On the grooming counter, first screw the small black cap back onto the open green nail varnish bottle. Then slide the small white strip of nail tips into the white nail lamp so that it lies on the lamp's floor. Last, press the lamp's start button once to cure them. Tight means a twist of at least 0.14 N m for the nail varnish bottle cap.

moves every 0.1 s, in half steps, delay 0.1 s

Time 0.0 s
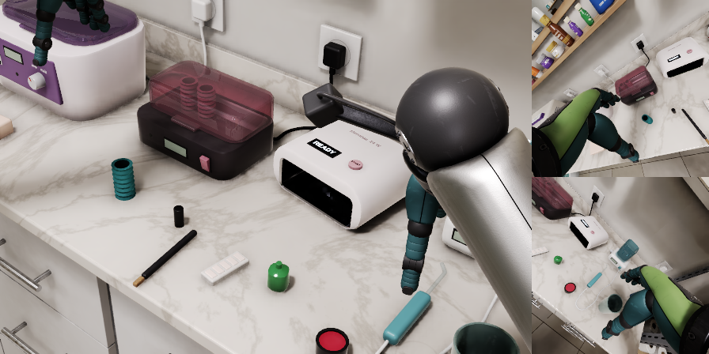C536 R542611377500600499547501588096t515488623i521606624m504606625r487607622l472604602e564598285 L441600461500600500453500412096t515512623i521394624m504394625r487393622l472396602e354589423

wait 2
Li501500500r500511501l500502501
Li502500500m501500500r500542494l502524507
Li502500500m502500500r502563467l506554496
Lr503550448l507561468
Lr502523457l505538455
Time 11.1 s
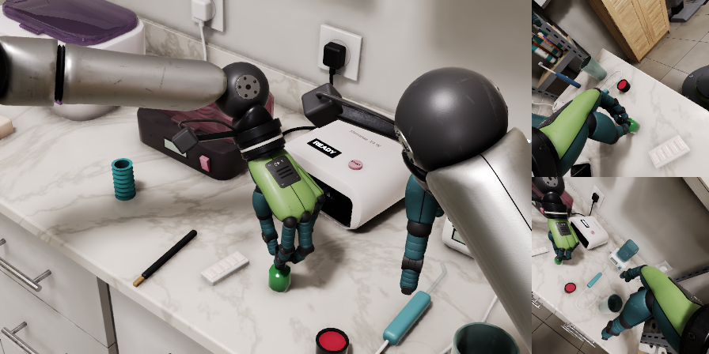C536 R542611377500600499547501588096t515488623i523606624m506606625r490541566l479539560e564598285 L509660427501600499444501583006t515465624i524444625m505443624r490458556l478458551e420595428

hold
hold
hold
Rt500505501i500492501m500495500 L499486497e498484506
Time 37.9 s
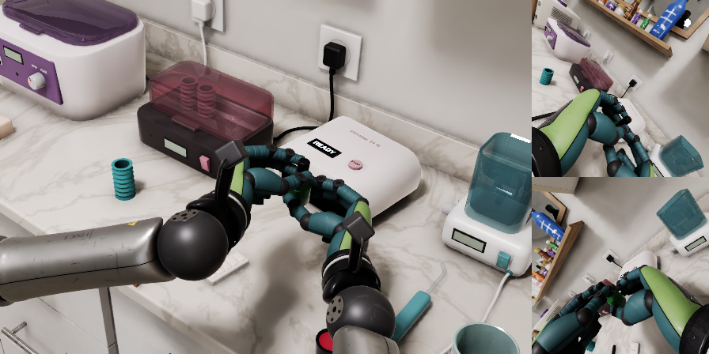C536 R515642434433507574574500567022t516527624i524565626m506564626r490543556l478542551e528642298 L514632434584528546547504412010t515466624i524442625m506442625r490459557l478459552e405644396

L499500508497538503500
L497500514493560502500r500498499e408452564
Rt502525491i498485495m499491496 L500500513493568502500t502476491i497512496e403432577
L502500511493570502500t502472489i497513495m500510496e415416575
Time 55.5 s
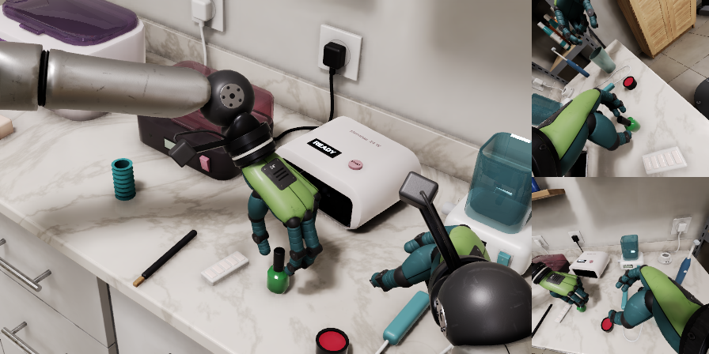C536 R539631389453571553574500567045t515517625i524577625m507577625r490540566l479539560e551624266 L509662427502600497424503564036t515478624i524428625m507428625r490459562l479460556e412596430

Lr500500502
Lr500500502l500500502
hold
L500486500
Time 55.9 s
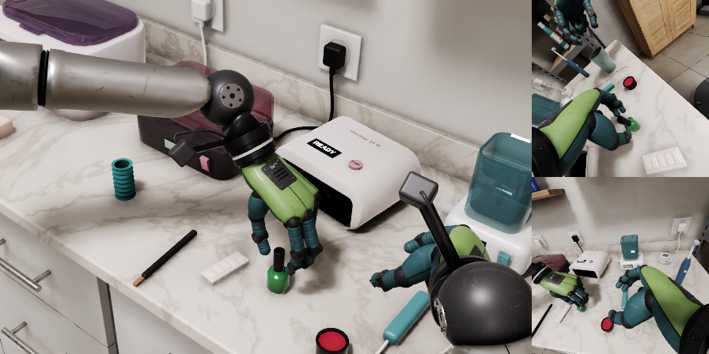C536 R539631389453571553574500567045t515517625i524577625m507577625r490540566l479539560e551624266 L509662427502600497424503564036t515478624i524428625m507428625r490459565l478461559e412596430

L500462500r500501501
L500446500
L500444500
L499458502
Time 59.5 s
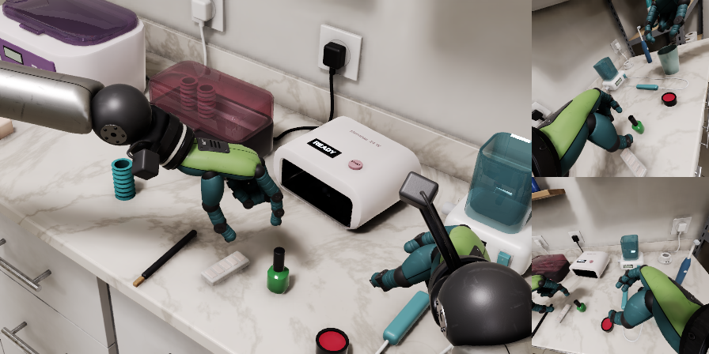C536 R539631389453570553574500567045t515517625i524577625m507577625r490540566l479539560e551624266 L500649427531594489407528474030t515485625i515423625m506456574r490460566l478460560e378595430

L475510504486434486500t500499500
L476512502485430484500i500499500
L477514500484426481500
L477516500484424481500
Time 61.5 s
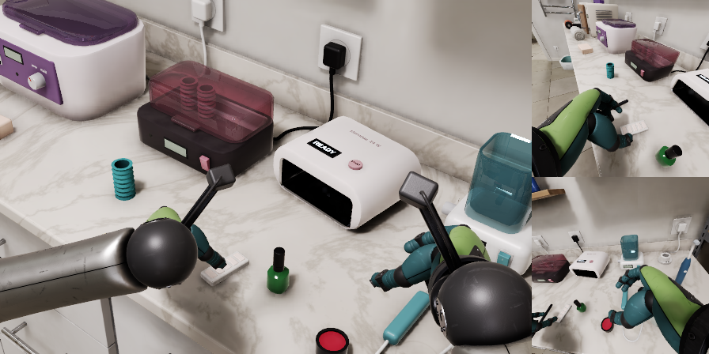C536 R539631389453571553574500567045t515517625i524577625m507577625r490540566l479539560e551624266 L484661428546579541567500426029t515484625i515423626m506456574r490460566l478460560e398649388

L509546503500502500500t500497500i500503500m501500500r499500500l501500500
L506536502500502500500t500501500i500499500r500500501e494500498
L502530501t500503500m500500501r500500501
L499526502
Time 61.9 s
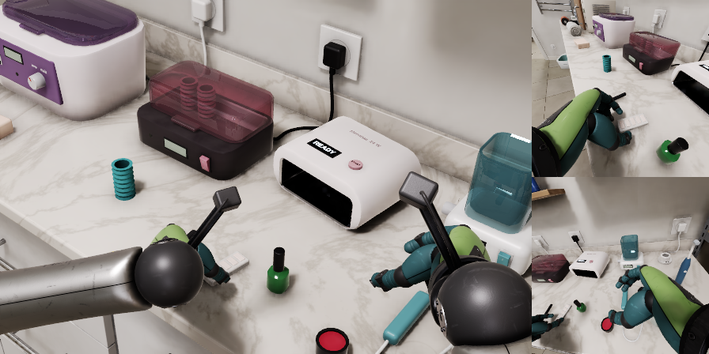C536 R539631389453571553574500567045t515517625i524577625m507577625r490540566l479539560e551624266 L486670429546579540566500425024t515480624i515426625m507456574r490460566l479460559e397650387

L500516500
hold
L500504500t499500500
hold
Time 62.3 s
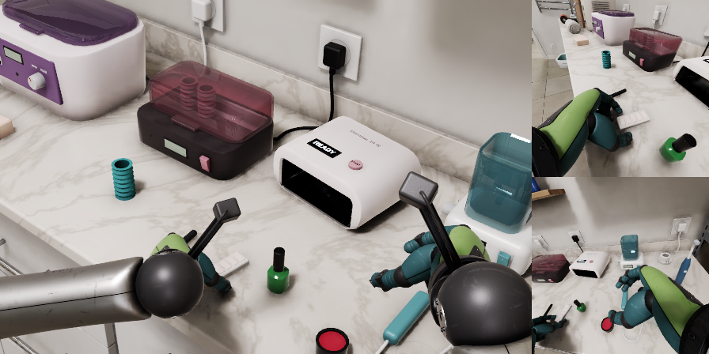C536 R539631389453571553574500567045t515517625i524577625m507577625r490540566l479539560e551624266 L486673429547579540566500425026t516482624i515424625m506456575r490460566l479460560e396650386

Lt499497500i500502500
L500502500t499495500i499504500
L500500500
Li500505500
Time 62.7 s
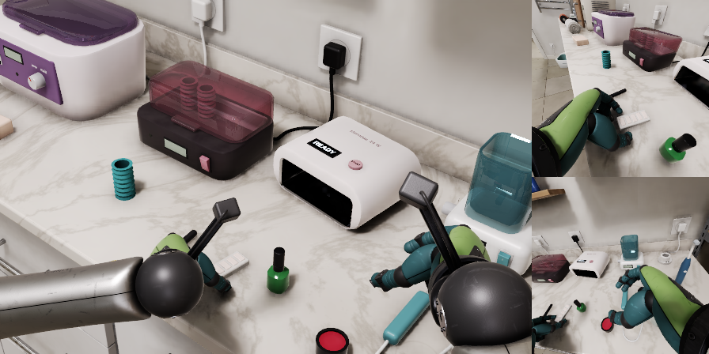C536 R539631389453571553574500567045t515517625i524577625m507577625r490540566l479539560e551624266 L486673429547579540566500425024t516481624i515426625m506456575r490460566l479460560e396650386

Lt499496500i500505500
Li500505500
Lt499496500i500505500
Lt499496500i500505500
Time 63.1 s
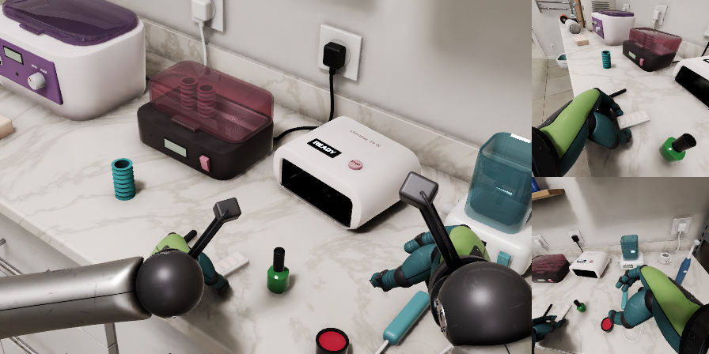C536 R539631389453571553574500567045t515517625i524577625m507577625r490540566l479539560e551624266 L486673429547579540566500425017t516476624i515431626m506456575r490460566l479460560e396650386

Lt499495500i500506500
Lt499499500i500501500
Lt500495499i501505499m500500499r500500499
Lt500491497i501509497m500500497r500500497l500500498
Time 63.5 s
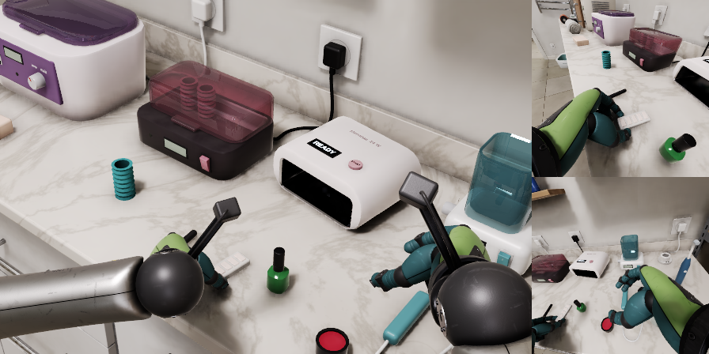C536 R539631389453571553574500567045t515517625i524577625m507577625r490540566l479539560e551624266 L486673429547579540566500425014t516475625i515434626m506456575r490460566l479460560e396650386

hold
Lt499495499i500505499m500500497r500500497l500500497
Lm500500497r500500497
Lm500500497r500500497l500500498
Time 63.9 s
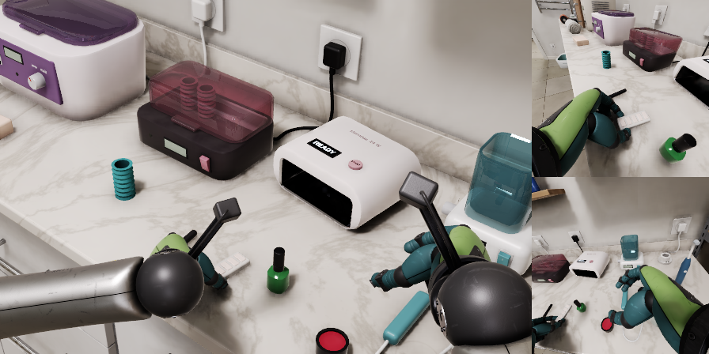C536 R539631389453571553574500567045t515517625i524577625m507577625r490540566l479539560e551624266 L486673429547579540566500425013t516474624i515435625m506456572r490460563l479460557e396650386

Lt500494499m500500497r500499498l500499498
L500498500t500492498i501507498m500500497r500499498l501499498
L503482503t500495499i501504499m500500497r500499498l500499498
L512464513r500499499
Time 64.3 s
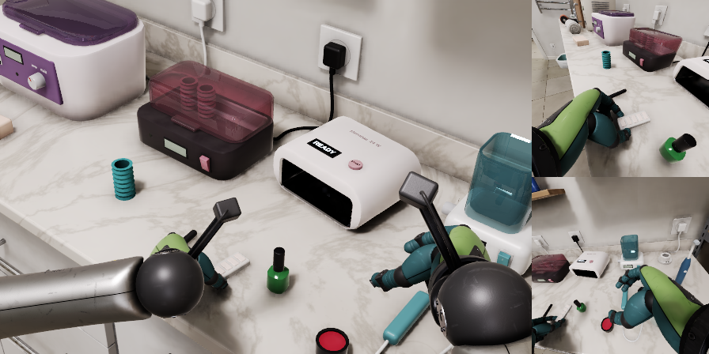C536 R539631389453571553574500567045t515517625i524577625m507577625r490540566l479539560e551624266 L486672429546579540566500425013t515474624i515435626m506456567r490459560l479459554e397650387

L533472538e538486525
L555490563m500500501e557480530
L565500577e569476528
L571500580500498500500t500494499i500506498e573472527
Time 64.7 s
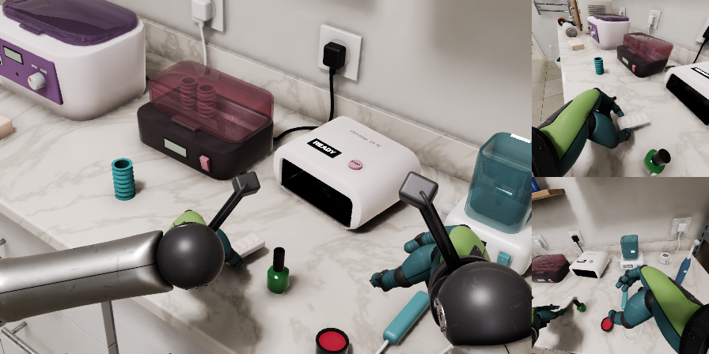C536 R539631389453571553574500567045t515517625i524577625m507577625r490540566l479539560e551624266 L493668437546579540566500425013t515474624i516434626m506456566r490459559l478459553e404647391

L574500583t501493499i501508498m500500499r500499499e579464527
L572502582t501492498m500499498r499499498l501500499e578460525
L559502571t501490498i501509498m500500497l500499498e568462519
L546500553t501489497i501510497m500499498r500499498e555466514
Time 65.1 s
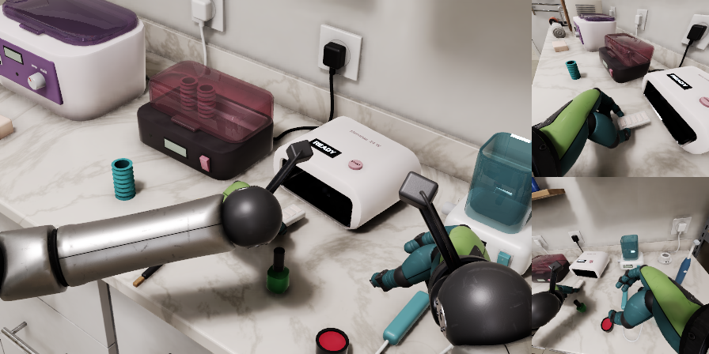C536 R539631389453571553574500567045t515517625i524577625m507577625r490540566l479539560e551624266 L510668457546579541567500425013t516473624i516435625m507456565r490458558l478459553e424638397

L526500529i501511497m500499498
hold
L500500500t501491498i502509497
Lt500495499i501506499
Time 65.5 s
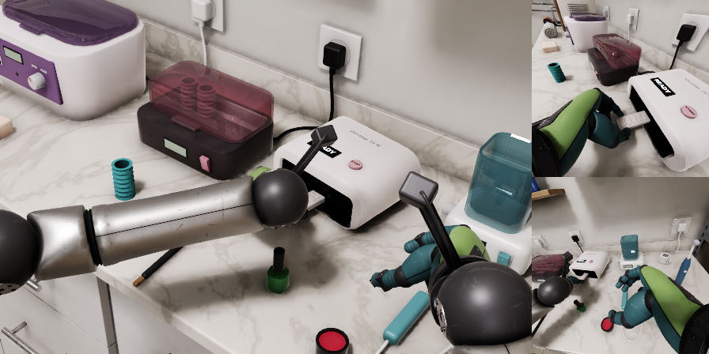C536 R539631389453571553574500567045t515517625i524577625m507577625r490540566l479539560e551624266 L515668462546579541566500425013t516473624i515435625m507455563r490457557l478458551e428635398

R500500500 L504500501t500496499i500505499m500501502r500501501l501501501
L517504513500498500500i500505499r500501502
L531506524m500501503l501501502
L538506531
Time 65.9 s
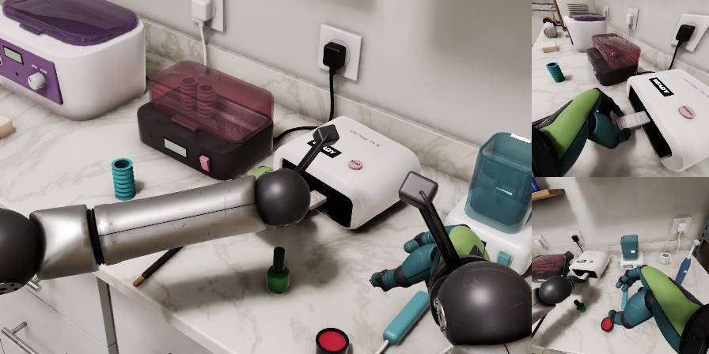C536 R539631389453571553574500567045t515517625i524577625m507577625r490540566l479539560e551624266 L518669464546579541567500426014t516474624i515434625m507456565r490458558l479459552e433632398

L536508528
L527510521t500494499i501507498
L516510514t500492499i501508498m500499499r500500499l500500499
L505506508t501494499i501507499l500499499
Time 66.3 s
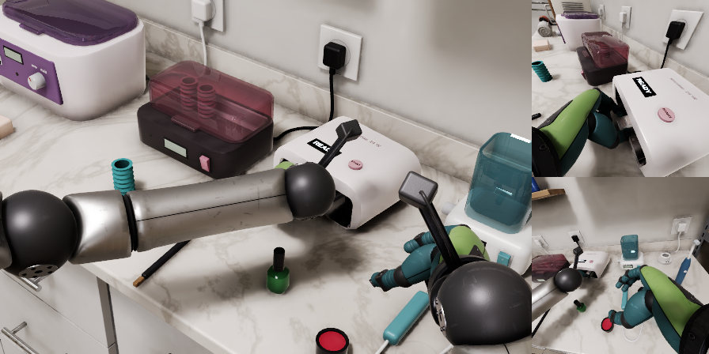C536 R539631389453571553574500567045t515517625i524577625m507577625r490540566l479539560e551624266 L524671469545579541567500426013t515474624i515435625m507456566r490458559l479459553e442627398

Lt501495499i501504499l500500499
Li501505499m500500501r500500501l500500501
Lt500496499
Lt500497499i501504499
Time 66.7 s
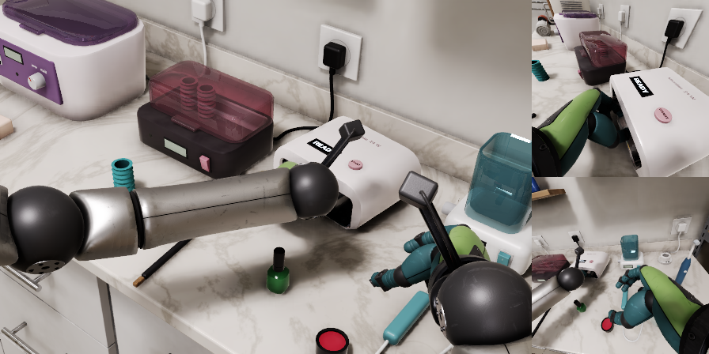C536 R539631389453571553574500567045t515517625i524577625m507577625r490540566l479539560e551624266 L525671470546579541567500426014t516474624i515435625m507455565r490458558l478459553e442626398

Lt500499500i500501500m500500499r500500499l500500499
Lt500501500i500499500
Lt500501500i500499500
Lt500502500i500498500
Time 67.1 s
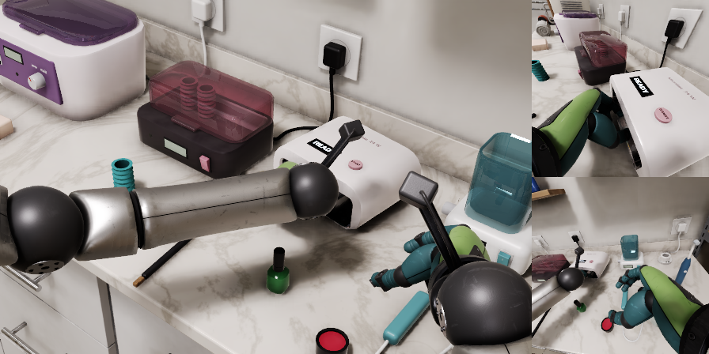C536 R539631389453571553574500567045t515517625i524577625m507577625r490540566l479539560e551624266 L525671470546579541567500426015t516475624i515434626m507455565r490458558l478459553e442626398

Lt500503500i500497500
Lt500506500i500493500m500500502r500500501l500500501
Lt499507500i499492500m500501505r500501504l500500503
Lt499506500i500493500m500500506l500501503
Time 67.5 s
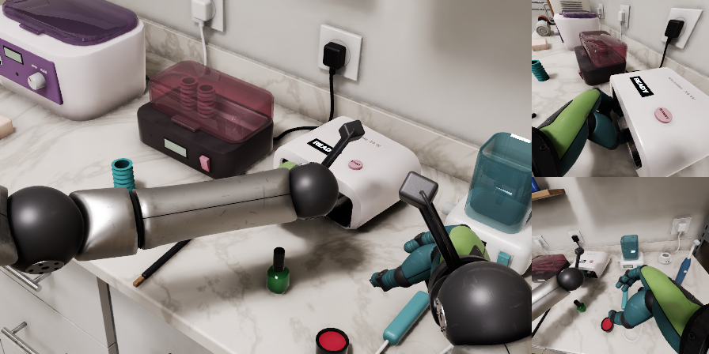C536 R539631389453571553574500567045t515517625i524577625m507577625r490540566l479539560e551624266 L525671470546579541567500426022t516479624i516429626m507456566r490458558l478459553e442626398

Lt498504500i499496500m500500506r500500504l500500503
Lm500500504r499499503
Lt499499500i500501500m499501503r500501504l501501504
Lt500494499i501505499
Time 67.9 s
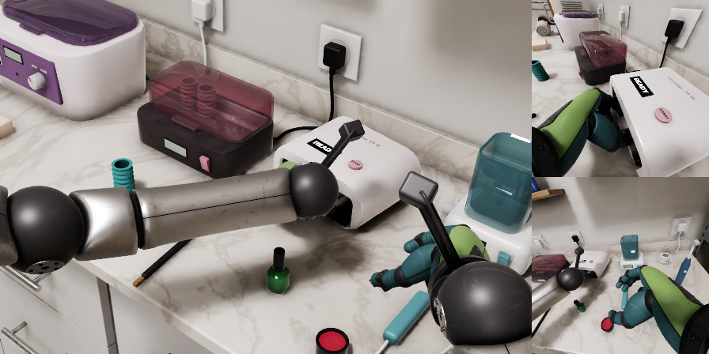C536 R539631389453571553574500567045t515517625i524577625m507577625r490540566l479539560e551624266 L525671470546579541567500426028t516483624i515424626m507456572r490459563l478459556e442626398

L494498493t500490499i501509499m500500498r500501499l501501500
L486494486t500487498i501511498m500500497r500500497l501500497
L481494482t499502501i499498501m500500501r500500501l500500501
L481498482m500500502r500500502l500500502
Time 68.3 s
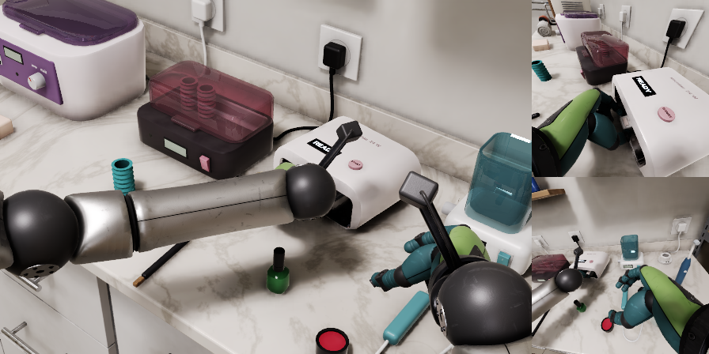C536 R539631389453571553574500567045t515517625i524577625m507577625r490540566l479539560e551624266 L523671468546579541567500426013t516473623i516433624m506457571r490460563l479461557e438629397

L489498490t499508501i499493501l500500502
Lt500503500i500498500m500500501r500500501
Lm500500501
hold
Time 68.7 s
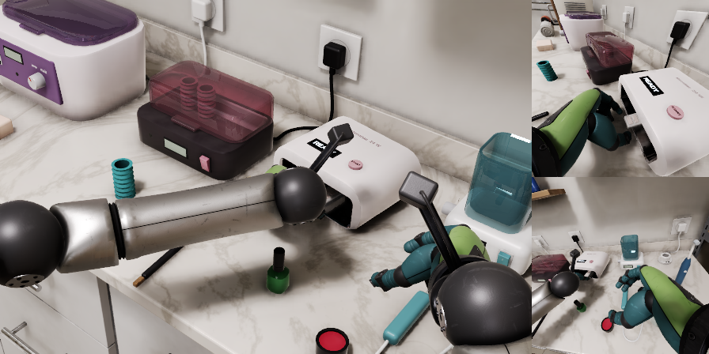C536 R539631389453571553574500567045t515517625i524577625m507577625r490540566l479539560e551624266 L521670466545579541567500426024t514480624i515426626m506457574r490460566l479461559e436631397

L500500500t501496500i500503500
Lt501495500i500506500
Lt500495500
Lt500496500i500506500
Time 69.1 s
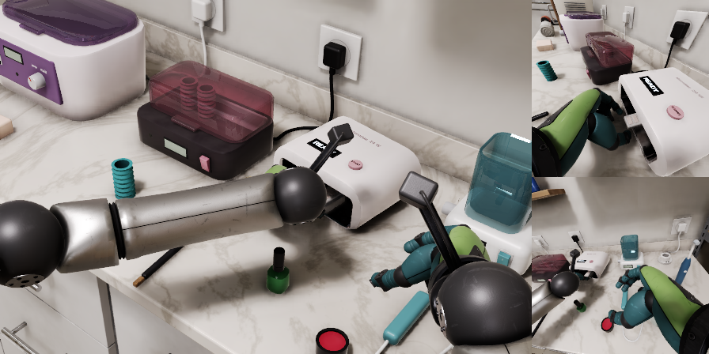C536 R539631389453571553574500567045t515517625i524577625m507577625r490540566l479539560e551624266 L521670466546579541567500426018t515476624i515430626m506457574r490460566l479461559e436631397

Lt500497500i500506500
Lt500497500i500506500
Lt500496500i500506500
Lt500496500i501506500
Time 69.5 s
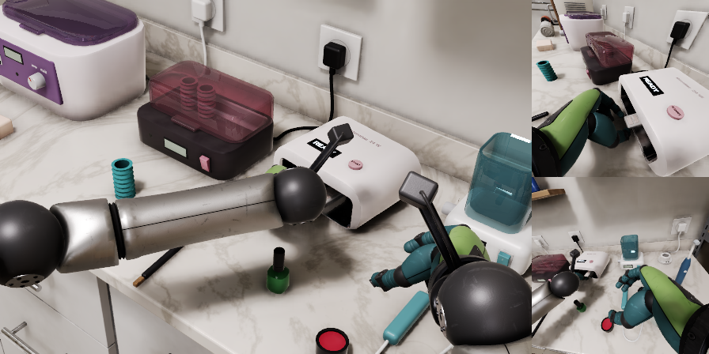C536 R539631389453571553574500567045t515517625i524577625m507577625r490540566l479539560e551624266 L521670466546579541567500426012t515473624i515436626m506457574r490460566l479461559e436631397

Lt500496500i501506500
Lt500496500i501505500
Lt500496500i500503500
Lt500496500
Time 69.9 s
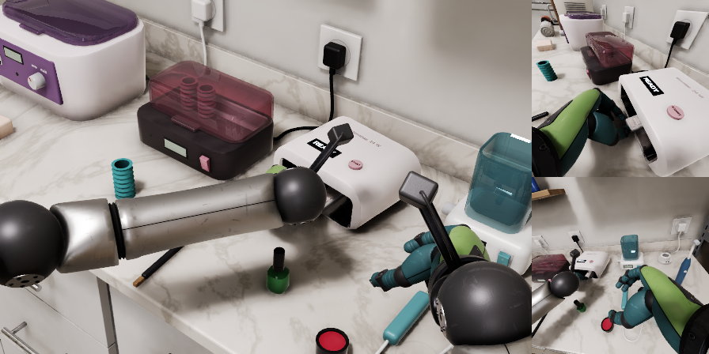C536 R539631389453571553574500567045t515517625i524577625m507577625r490540566l479539560e551624266 L521670466546579541567500426003t515467624i516443626m506457574r490460566l479461559e436631397

Lt500496500
Lt500498500i500503499
Lt500494498i501508497m500500498r500500498l500500499
Lt499499500i500499500m500499500r499500500l500500501
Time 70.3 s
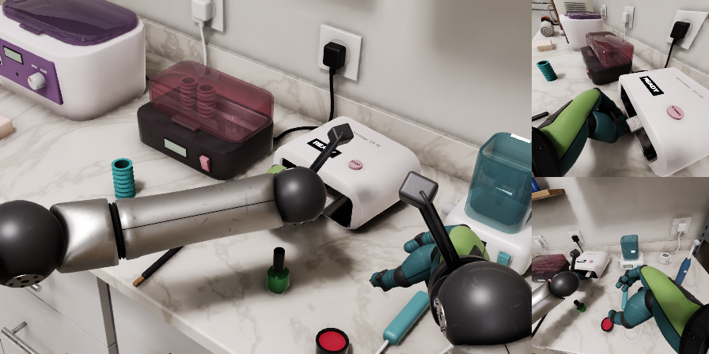C536 R539631389453571553574500567045t515517625i524577625m507577625r490540566l479539560e551624266 L521670466546579541567500426000t516464624i516446625m506457574r490460566l479461559e436631397

Ll500500501
Li499496501m500500501r500500501
hold
hold
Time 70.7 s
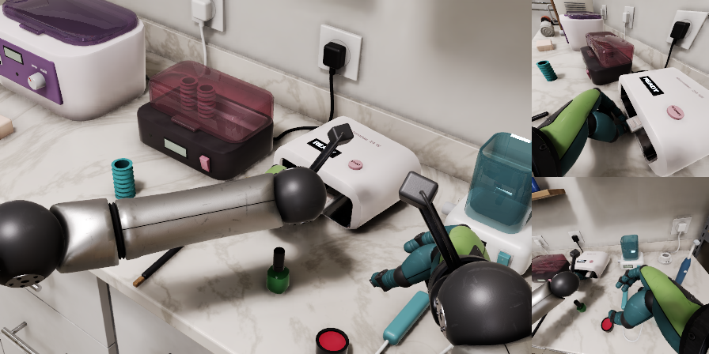C536 R539631389453571553574500567045t515517625i524577625m507577625r490540566l479539560e551624266 L521670466546579541567500426000t515463624i516444626m506456574r490460566l478461560e436631397

hold
hold
L502500501
L508500507
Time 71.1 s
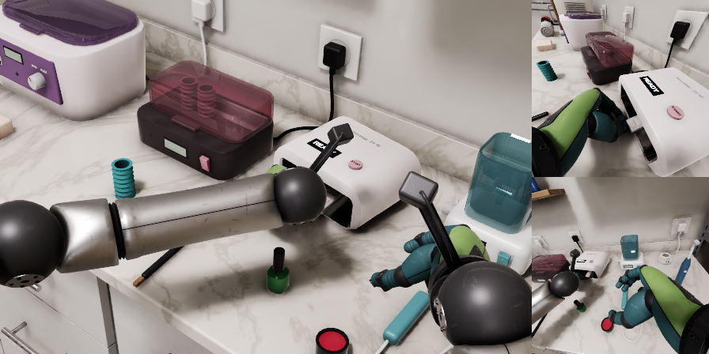C536 R539631389453571553574500567045t515517625i524577625m507577625r490540566l479539560e551624266 L521670466545579541567500426000t515463624i516444625m506456574r490460566l479461560e436631397

L514500514
L517500517
L518500515
L511500510
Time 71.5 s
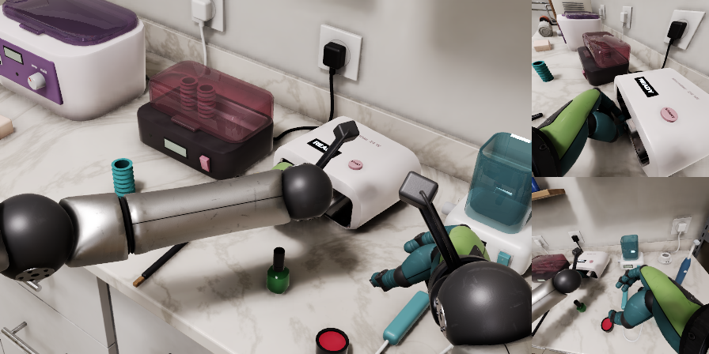C536 R539631389453571553574500567045t515517625i524577625m507577625r490540566l479539560e551624266 L523671469546579541567500426000t515463624i516444625m506456574r490460566l479461560e440628397

hold
hold
hold
L485496484
